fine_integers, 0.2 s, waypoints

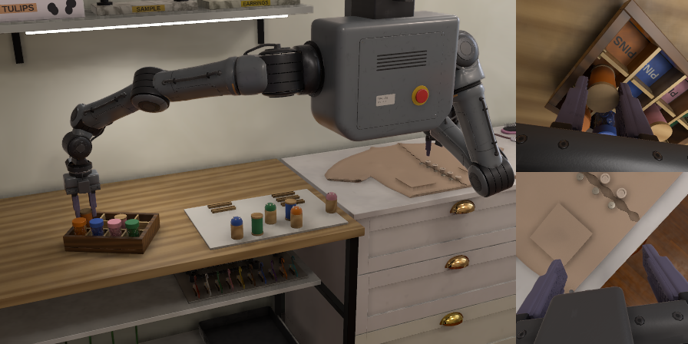R 307 -471 149, 36 -31 -88, -64 -77 0, 94. L 472 680 83, 0 0 -100, 1 -100 0, 35. Camera -1267 832 812, 87 -35 -35, -38 -92 -2
30661,-47084,14902,27151,-9858,6886,9400,47170,67986,8257,-31397,-180,41,3462

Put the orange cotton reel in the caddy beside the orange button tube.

30673,-47052,14897,27153,-9879,6891,9400,47241,68105,7057,-31381,-185,16,3164
